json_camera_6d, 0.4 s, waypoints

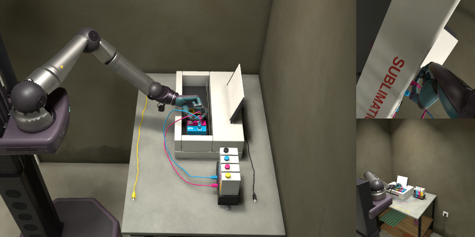R 101 3 1771, 53 75 -39, 83 -38 41, 2, tips 19 34 107, 18 56 109, 6 46 62, -11 44 55, -22 42 50. Base. Camera 1448, 0 -69 -73
{"arm": {"position": [0.101, 0.003, 1.771], "rotation": [-0.160, 0.544, 0.824, 0.831, -0.377, 0.410], "gripper": 0.002, "thumb": [0.019, 0.034, 0.107], "index": [0.018, 0.056, 0.109], "middle": [0.006, 0.046, 0.062], "ring": [-0.011, 0.044, 0.055], "little": [-0.022, 0.042, 0.050]}, "base": [0.000, 0.000, 0.000]}

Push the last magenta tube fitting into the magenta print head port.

{"arm": {"position": [0.100, 0.004, 1.773], "rotation": [-0.163, 0.541, 0.825, 0.831, -0.375, 0.410], "gripper": 0.000, "thumb": [0.019, 0.043, 0.102], "index": [0.021, 0.043, 0.101], "middle": [0.006, 0.046, 0.062], "ring": [-0.010, 0.043, 0.055], "little": [-0.021, 0.042, 0.051]}, "base": [0.001, 0.000, 0.000]}
